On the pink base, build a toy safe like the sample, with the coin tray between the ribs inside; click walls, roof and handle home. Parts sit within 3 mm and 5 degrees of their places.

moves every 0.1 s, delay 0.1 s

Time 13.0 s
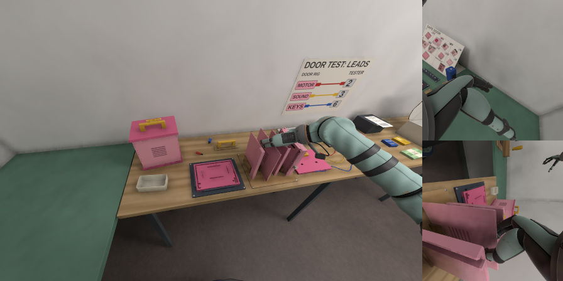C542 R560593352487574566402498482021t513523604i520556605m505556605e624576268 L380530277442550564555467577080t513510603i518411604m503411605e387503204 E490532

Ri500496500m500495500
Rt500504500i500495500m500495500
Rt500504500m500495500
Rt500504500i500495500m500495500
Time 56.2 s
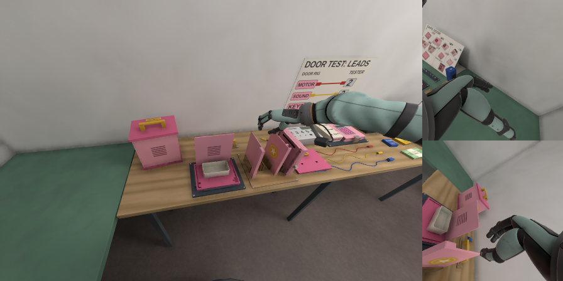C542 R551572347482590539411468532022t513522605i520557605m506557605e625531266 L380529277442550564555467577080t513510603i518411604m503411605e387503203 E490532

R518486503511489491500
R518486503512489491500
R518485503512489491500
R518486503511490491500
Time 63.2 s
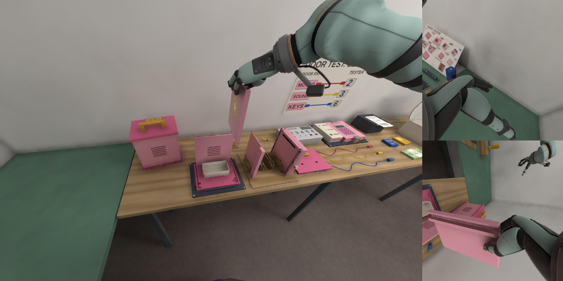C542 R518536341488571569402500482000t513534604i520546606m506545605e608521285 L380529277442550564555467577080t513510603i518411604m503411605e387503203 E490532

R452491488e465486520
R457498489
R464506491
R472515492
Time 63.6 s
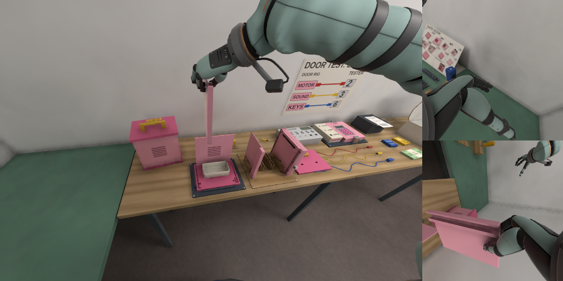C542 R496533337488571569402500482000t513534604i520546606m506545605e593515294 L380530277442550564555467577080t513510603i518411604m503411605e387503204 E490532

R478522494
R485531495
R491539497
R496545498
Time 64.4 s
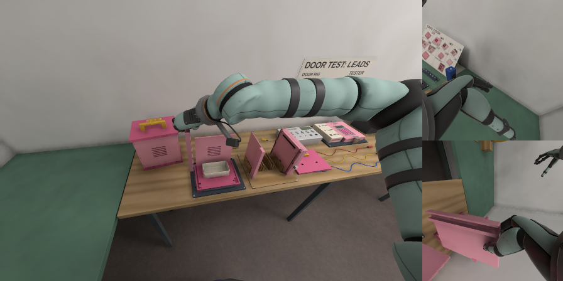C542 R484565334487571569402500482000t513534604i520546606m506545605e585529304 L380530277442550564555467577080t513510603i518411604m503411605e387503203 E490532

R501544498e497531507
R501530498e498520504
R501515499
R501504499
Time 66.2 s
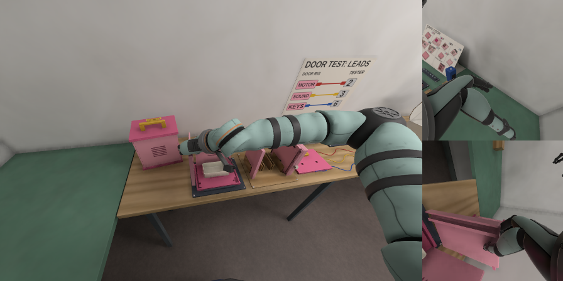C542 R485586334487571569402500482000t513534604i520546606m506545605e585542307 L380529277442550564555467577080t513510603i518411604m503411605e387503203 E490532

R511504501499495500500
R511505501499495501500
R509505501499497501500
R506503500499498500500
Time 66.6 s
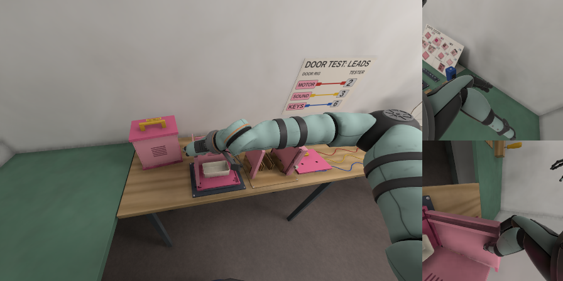C542 R489588335482572567403499475000t513534604i520546606m506545605e590542305 L380529277442550564555467577080t513510603i518411604m503411605e387503203 E490532

R503502499
hold
R500499499
hold
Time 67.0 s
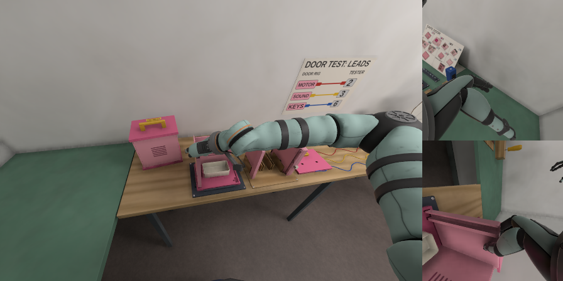C542 R490589335482573566403499474000t513534604i520546606m506545605e591542304 L380529277442550564555467577080t513510603i518411604m503411605e387503203 E490532

hold
R501499498
R501500498
R500501499
R500501499
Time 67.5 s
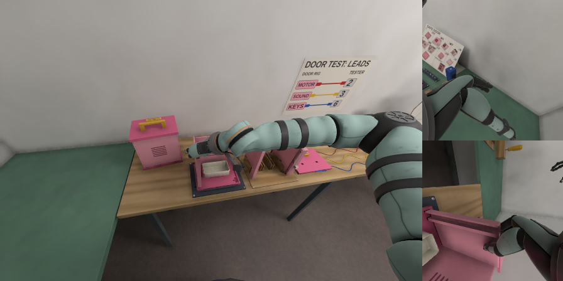C542 R490590335482572566403499474000t513534604i520546606m506545605e591543304 L380529277442550564555467577080t513510603i518411604m503411605e387503203 E490532

R501502499
R501502498
R501501498
R501501499
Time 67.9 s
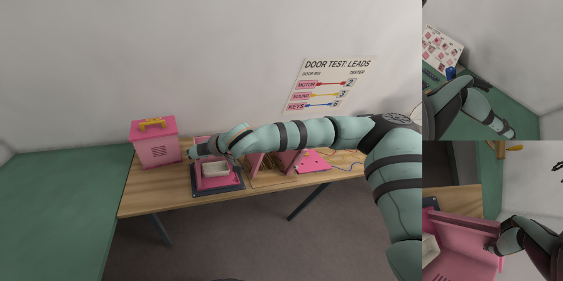C542 R490591334482573566403499474000t513534604i520546606m506545605e591544304 L380529277442550564555467577080t513510603i518411604m503411605e387503203 E490532

hold
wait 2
Rt500504499i500497499m499498499
R501500500t501514494i499492497m499493497
R501501500t503524488i497487494m499489494
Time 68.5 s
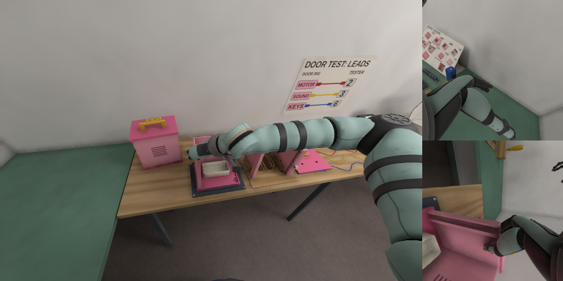C542 R490592335481572566403499474000t513533605i520546606m505546605e591544305 L380529277442550564555467577080t513510603i518411604m503411605e387503203 E490532

R501502500t504528486i496486494m499487493
R501504500t504527486
R501505500i498486494
R501506501
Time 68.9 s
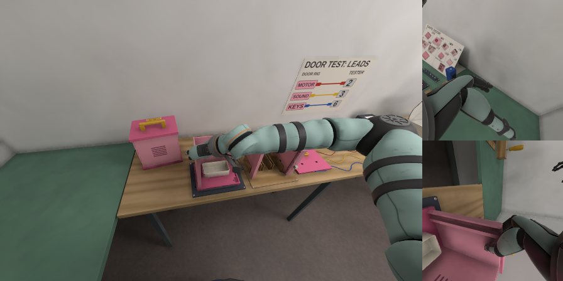C542 R490592335481572567403499474000t510535604i516546605m504545605e591545305 L380529277442550564555467577080t513510603i518411604m503411605e387503204 E490532

R501507501
R501509501
R501509501
hold
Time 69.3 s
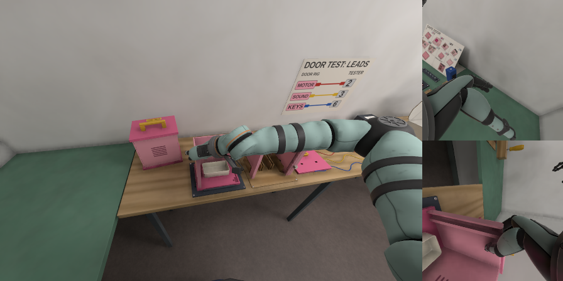C542 R490593335481572567403499474000t510534604i519545605m503545605e591546306 L380530278442550564555467577080t513510603i518411604m503411605e387503204 E490532

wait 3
R501506501
R501504501
R501502501
R501501501
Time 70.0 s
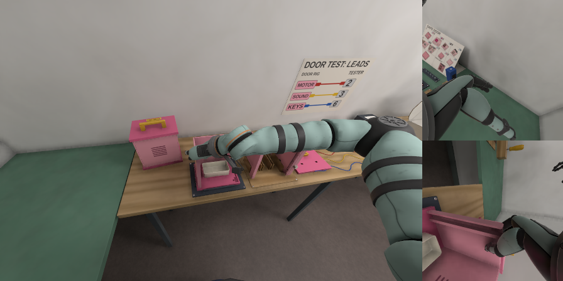C542 R490593335481572567403499474000t510534604i519545605m503545605e591546305 L380530278442550564555467577080t513510603i518411604m503411605e387503204 E490532

hold
hold
R501501500t504524488i497488494m501489494
Rt503519492i498490496m501492496
R501501500t502515494i499492497m500493497
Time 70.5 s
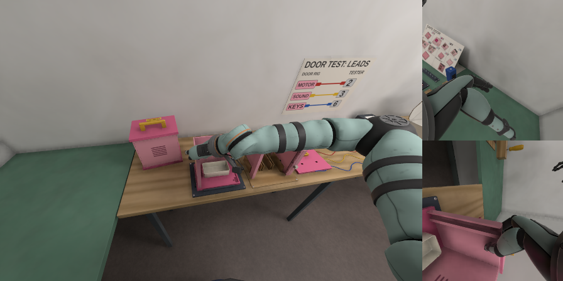C542 R490592335481572567403499474000t511534604i519545605m504545605e591545305 L380529277442550564555467577080t513510603i518411604m503411605e387503204 E490532

R501500500t502513496i500494498m498495498
Rt502511496i499494498m499495498
R501500500t501509497i499495498m500496498
Ri499496498
Rt501508497
Rt501507498m500497499
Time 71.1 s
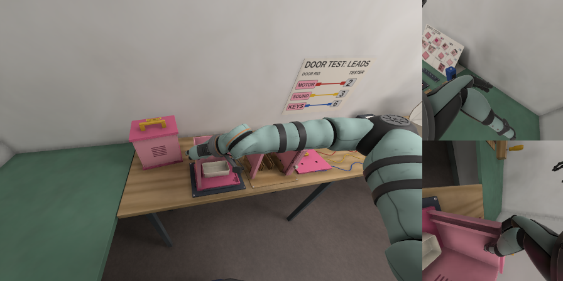C542 R490592335481572566403499474000t512533605i520546605m506545605e591545305 L380529277442550564555467577080t513510603i518411604m503411605e387503204 E490532

hold
R501499499i500497499
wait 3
Rt500506498
R500500500t500502499i500499499m500499499
R501501500t500499500i500501500m500501500
R501501500t500499500
Rt500498500i500502500m500502500
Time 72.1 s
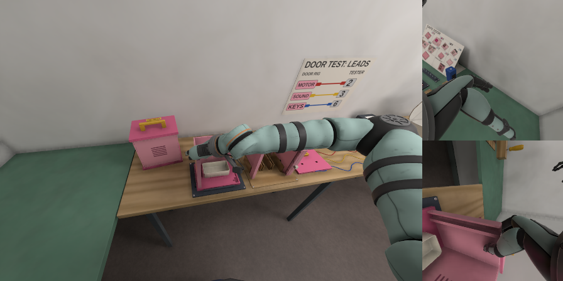C542 R490592335482572566403499474002t512532605i521547605m506547605e591545305 L380529277442550564555467577080t513510603i518411604m503411605e387503203 E490532

Rt500498500i500503500m500503500
Rt500495500i500505500m500505500
Rt501491500i500509500m500509500
Ri500507500
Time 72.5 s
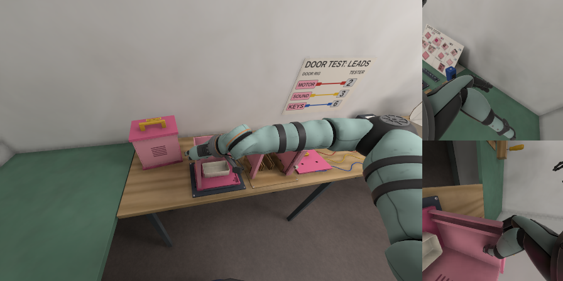C542 R490593335482573566403499474009t512529605i521551605m506550605e591545304 L380529277442550564555467577080t513510603i518411604m503411605e387503203 E490532

hold
hold
Ri499500500
hold
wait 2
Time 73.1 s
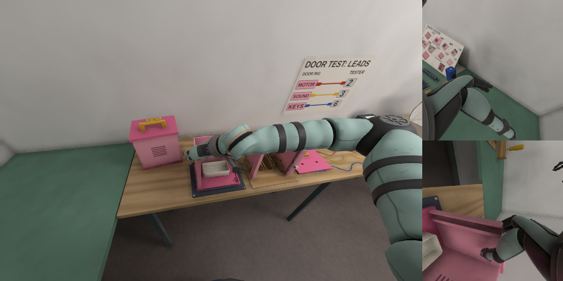C542 R490593335482573566403499474021t513522605i520557605m506557605e591545305 L380529277442550564555467577080t513510603i518411604m503411605e387503203 E490532

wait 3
R501490499t500496500i500504500m499504500
R501480499t500490500i500510500m499510500
R503469499t500488500i500512500m500511500
R508462500
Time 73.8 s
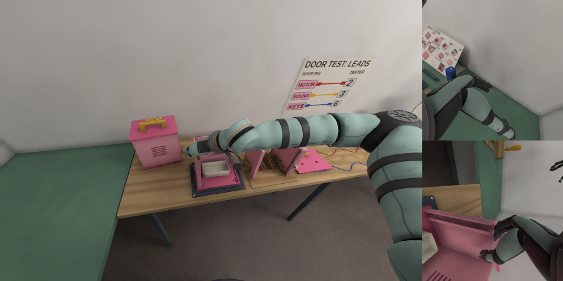C542 R490587335482573566403499474032t512517605i520562605m505562605e591542304 L380529277442550564555467577080t513510603i518411604m503411605e387503203 E490532

R518467503i500504500m500504500
R528477505500501500500
R536486507
R542493509499501499500
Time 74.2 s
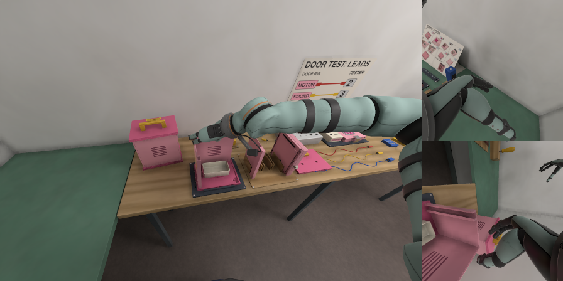C542 R499575337482572567403499475045t512510605i520569605m505568605e598532298 L380529277442550564555467577080t513510603i518411604m503411605e388503203 E490532

R546498510499501499500
R548501510
R550502510500502500500
R550502511
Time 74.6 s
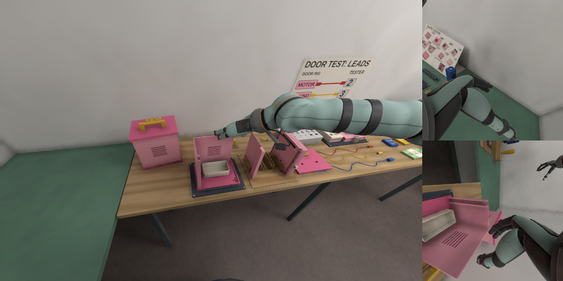C542 R520575341483573566403499476046t512510605i520569605m505568605e611530287 L380529277442550564555467577080t513510603i518411604m503411605e387503203 E490532

R550502511499501499500
R550502511499501499500
R550502510499501499500
R550502510500501499500
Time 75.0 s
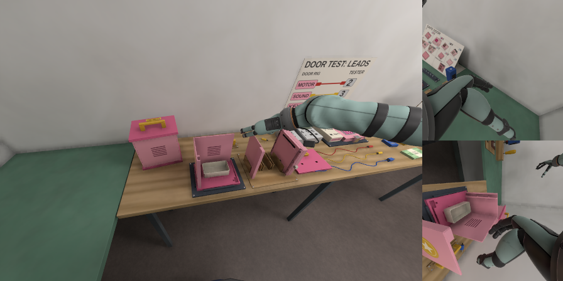C542 R542576346485574566402499478046t512510605i520569605m505568605e621532275 L380529277442550564555467577080t513510603i518411604m503411605e387503203 E490532

R549502511500502499500
R549502511
R549502510
R547503509499501499500
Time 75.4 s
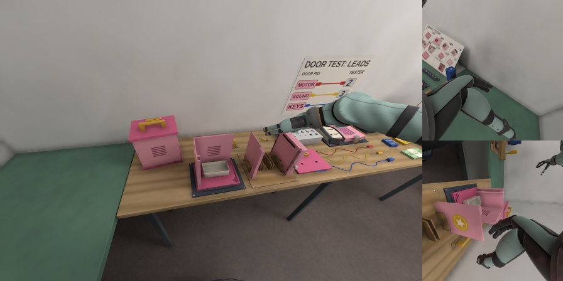C542 R564578351486574566402500480046t512510605i520569605m505568605e625533266 L380529277442550564555467577080t513510603i518411604m503411605e387503203 E490532

R539506508
R532508507500501499500
R528511506e503512500
R524520504500502500500e504520502
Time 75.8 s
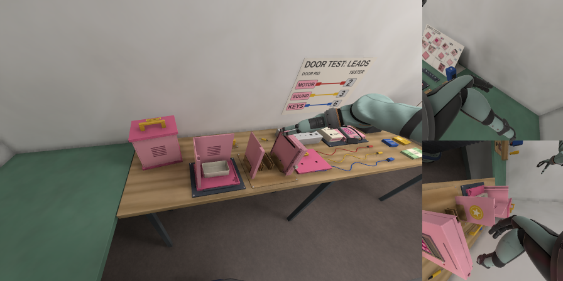C542 R580581355487574566402501481046t512510605i520569605m505568605e626534264 L380529277442550564555467577080t513510603i518411604m503411605e387503203 E490532

R519527503e504524502
R510526501e503522502
R502523499
R499515498
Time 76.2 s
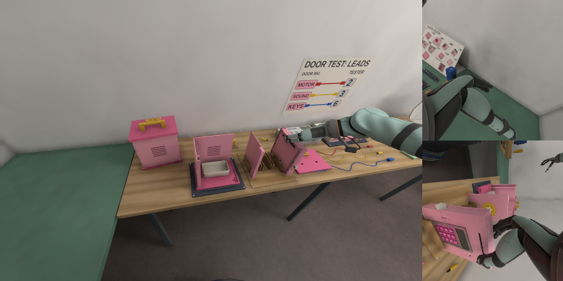C542 R587593357488575566402500482046t512510605i520569605m505568605e628543264 L380529277442550564555467577080t513510603i518411604m503411605e387503203 E490532

R499508498
hold
hold
hold
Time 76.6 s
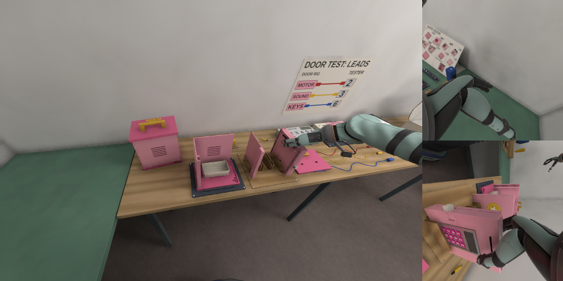C542 R587596357488575566402500482046t512510605i520569605m505568605e628545265 L380530277442550564555467577080t513510603i518411604m503411605e387503204 E490532

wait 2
R498499499
hold
R499498498
hold
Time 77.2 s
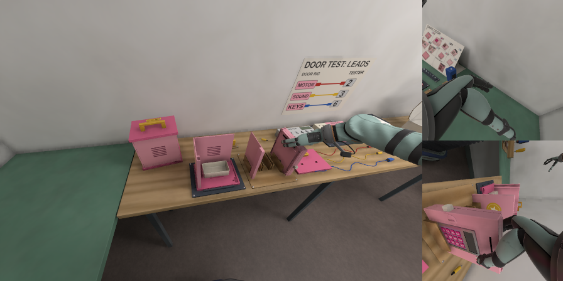C542 R587596357488575566402500482046t512510605i520569605m505568605e628545265 L380530277442550564555467577080t513510603i518411604m503411605e387503204 E490532

hold
Rt500503500i500498500m500498500
Rt500506500i500495500m500495500
Rt500506500e501507500
Rt500505500i500495500m500495500
Rt500505500i500495500m500495500
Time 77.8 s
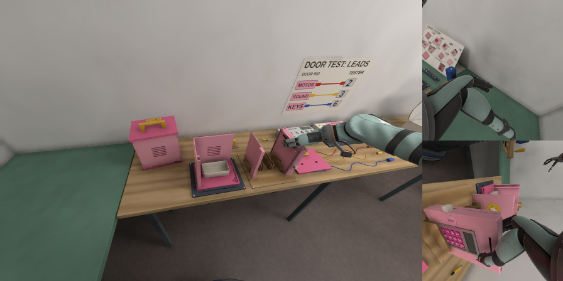C542 R587596356488575566402500482038t513514605i520565605m505565605e628546265 L380530277442550564555467577080t513510603i518411604m503411605e387503204 E490532

Rt500504500i500495500m500495500
Rt500504500i500495500m500495500
Rt500505500i500495500m500495500
Rt500500499i500495500m500499500
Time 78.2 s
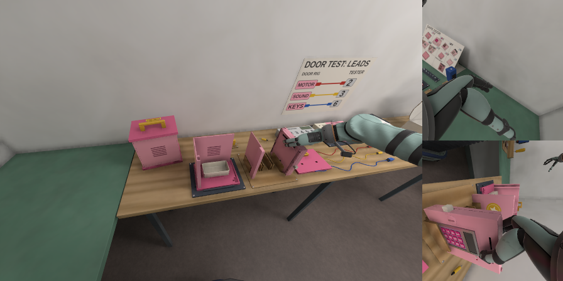C542 R587596356488575566402500482028t513518605i520559605m505559605e628546264 L380529277442550564555467577080t513510603i518411604m503411605e387503203 E490532

Rt500506499i500497499m500498499
Rt501514497i499495499m500495498
Rt502521494i499492497m500492496
Rm500492497
Rt502520494i499490497m500490497
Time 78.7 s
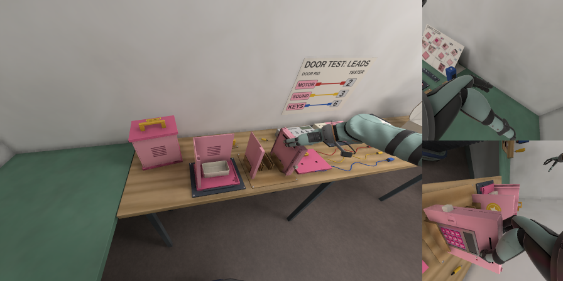C542 R587596356488575566402500482025t513520604i520558605m505558605e628546264 L380529277442550564555467577080t513510603i518411604m503411605e387503203 E490532

hold
hold
hold
Rt503519495
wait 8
R499490499e501504500
R499479499e501502498
R500465499e500495499
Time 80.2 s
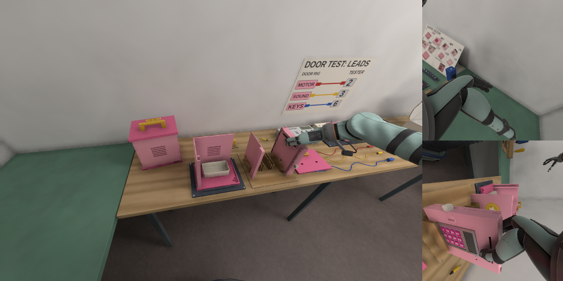C542 R586594356488575565402500482024t514520605i520558605m506558605e628547264 L380529277442550564555467577080t513510603i518411604m503411605e387503203 E490532

R499452499e500494498
R499447498e499496502
R499448498e499500502
R497452498500502500500
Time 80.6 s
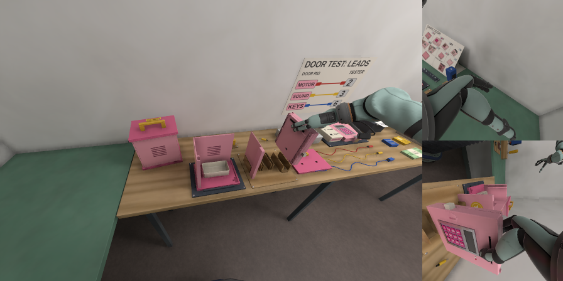C542 R586574356489575565402501482024t515520605i520558605m506557605e629544263 L380529277442550564555467577080t513510603i518411604m503411605e387503203 E490532

R494457497500504500500
R489463495500506500500
R485468493501508500500
R482474492501510500500
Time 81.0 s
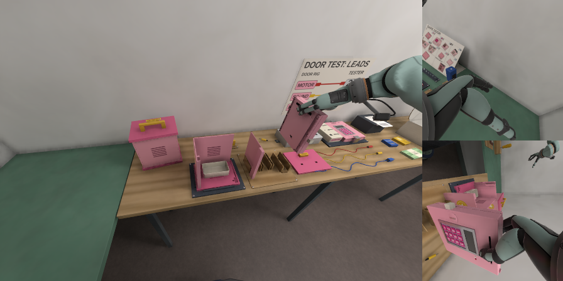C542 R583557355494575566401501490024t515520605i520558605m506557605e628540263 L380530277442550564555467577080t513510603i518411604m503411605e387503204 E490532

R479479491500512500500
R476485490500514500500
R473490489500516500500
R471493488500517501500
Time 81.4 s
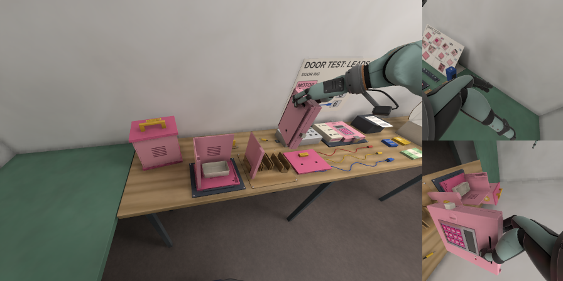C542 R574550352508575566400502510024t515520605i520558605m506557605e627533261 L380530277442550564555467577080t513510603i518411604m503411605e387503204 E490532

R471493488501517501500
R471493489501517500500
R471493489500518500500
R470493489500518501500
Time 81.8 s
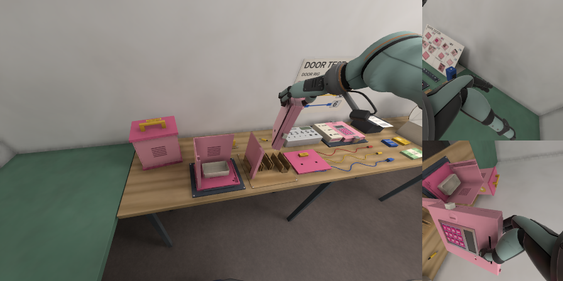C542 R562548347525574562406502535024t515520605i520558605m506557605e626534266 L380530278442550564555467577080t513510603i518411604m503411605e387503204 E490532

R470493489500518501500
R471493489500517501500
R471493489500517501500
R471493489500518500500
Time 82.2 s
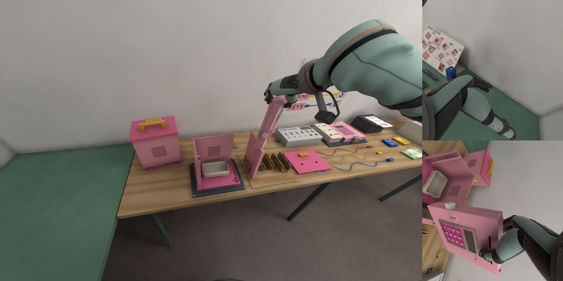C542 R550545343540575553419501559024t515520605i520558605m506557605e618535281 L380530277442550564555467577080t513510603i518411604m503411605e387503204 E490532

R471493489500518500500
R471493489501518500500
R471493489501518500500
R471493489500518500500
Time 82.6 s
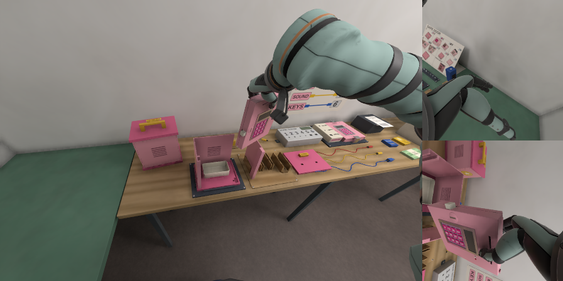C542 R537543338553574541438501579024t515520605i520558605m506557605e602528294 L380530277441550564555467577080t513510603i518411604m503411605e387503203 E490532

R472493490500517501500
R473495490500517501500
R475498490500516500500
R478504491501514500500
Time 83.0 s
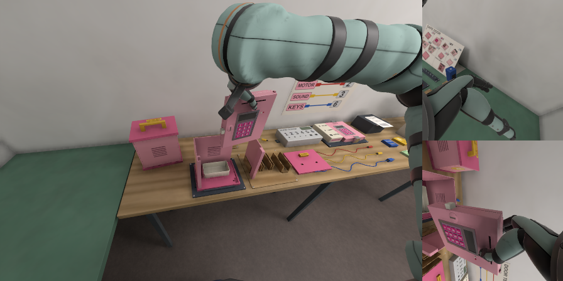C542 R526542334562574525461501592024t515520605i520558605m506557605e584513298 L380530277441550564555467577080t513510603i518411604m503411605e387503203 E490532

R482510492501512501500
R486518494500510501500
R489524495500507501500
R493530496500505501500
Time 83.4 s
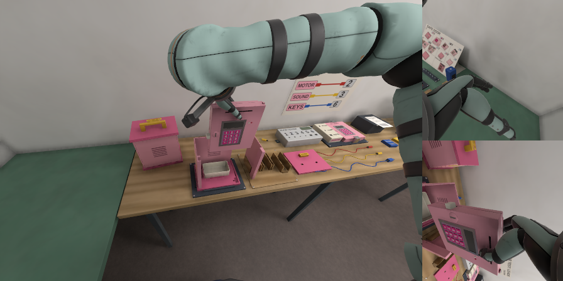C542 R518548331566574514478501598024t515520605i520558605m506557605e570505298 L380530277442550564555467577080t513510603i518411604m503411605e387503204 E490532

R496533497500503500500
R498527498500501500500e492515510
R500518498e497514508
R501508499
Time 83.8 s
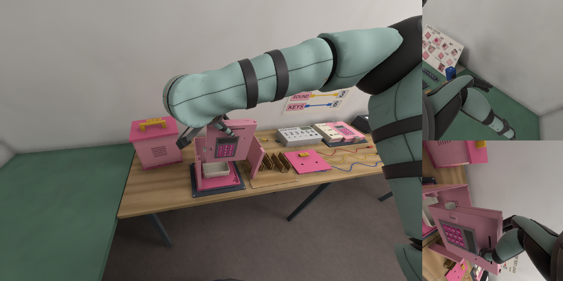C542 R516561330566574512482501598024t515520605i520558605m506557605e564508301 L380530277442550564555467577080t513510603i518411604m503411605e387503203 E490532

R502501499
hold
hold
hold
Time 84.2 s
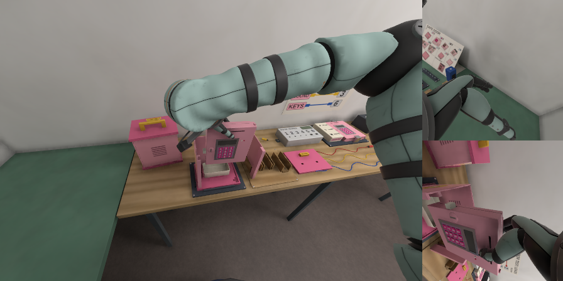C542 R516562330566574512482500598024t515520605i520558605m506557605e564510301 L380529277442550564555467577080t513510603i518411604m503411605e388503203 E490532

hold
hold
R502499499
hold
hold
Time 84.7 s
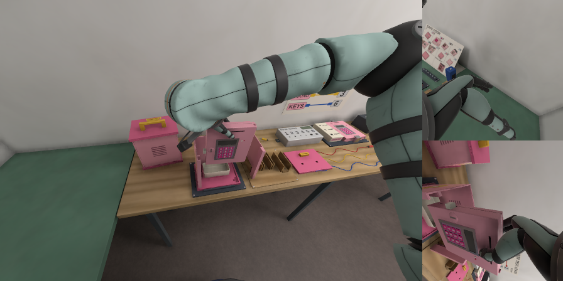C542 R516562330566574512482500598024t515520605i520558605m506557605e564510301 L380529277442550564555467577080t513510603i518411604m503411605e388503203 E490532

hold
R500499499
R498500499499499500500
R495501498498498499500
R493502497497498499500
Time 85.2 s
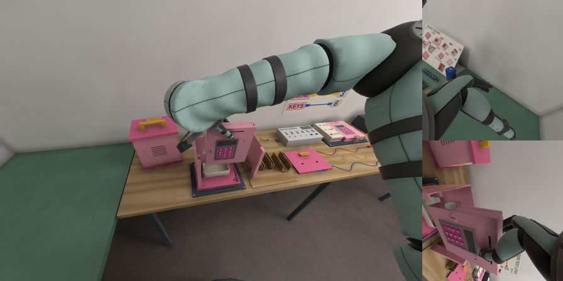C542 R515563330566574512481501598024t515520605i520558605m506557605e564510302 L380529277442550564555467577080t513510603i518411604m503411605e388502203 E490532

R493502497498498500500
R495502498499498500500
R499501499
R501500499
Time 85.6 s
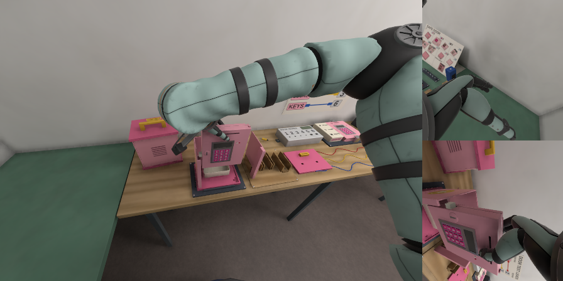C542 R512564329567574511478505598024t515520605i520558605m506557605e561511302 L380529277442550564555467577080t513510603i518411604m503411605e388502203 E490532

hold
R501499499
hold
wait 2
R502500498
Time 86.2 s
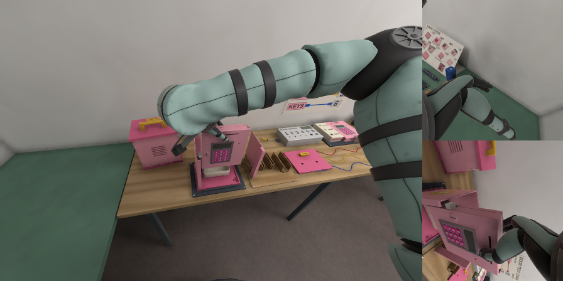C542 R512565329567574511478505597024t515520605i520558605m506557605e561512303 L380529277442550564555467577080t513510603i518411604m503411605e388502203 E490532

R502503498
R502507499
R501514499
R500522499e497518509
